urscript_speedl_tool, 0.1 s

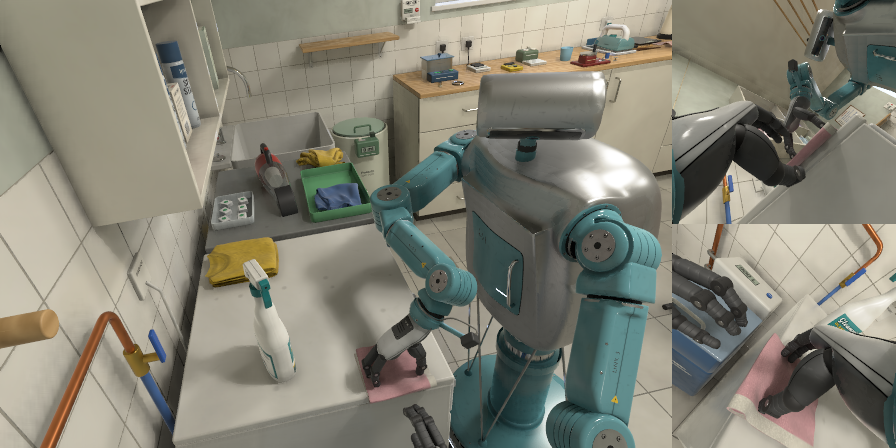R 51 689 516, -1 100 0, -99 -1 -17, 73, tips 15 3 124, 21 91 125, 4 91 125. L 70 704 416, -30 17 94, 3 98 -17, 52, tips 15 -13 124, 21 -80 126, 4 -81 125. Base. Camera 1555, -6 53 84, 99 10 0

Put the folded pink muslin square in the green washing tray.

speedl(in_tool([0.023, 0.001, -0.001, 0.00, 0.00, 0.00]), a=5) # right
rq_move(60) # right
set_thumb([0.000, 0.000, 0.000]) # right
set_index([0.000, 0.000, 0.000]) # right
set_middle([0.000, 0.000, 0.000]) # right
speedl(in_tool([0.000, 0.000, 0.000, 0.00, 0.00, 0.00]), a=5) # left
rq_move(117) # left
set_thumb([0.000, 0.000, 0.000]) # left
set_index([0.000, 0.000, 0.000]) # left
set_middle([0.000, 0.000, 0.000]) # left
set_base([0.000, 0.000, 0.00])
